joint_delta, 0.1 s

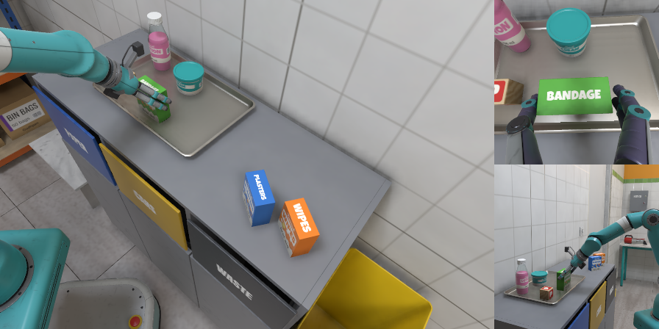R joints 34 14 108 -26 23 111, 449 -296 75, 46 -45 -77, -70 -71 0, 95, tips 0 -54 124, 10 55 125, -10 55 125. Torso joints 470. Camera -171 -442 599, 59 -12 -80, -9 -99 8

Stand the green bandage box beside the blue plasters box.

R501506499496492508499t500499498i500500499m500500499
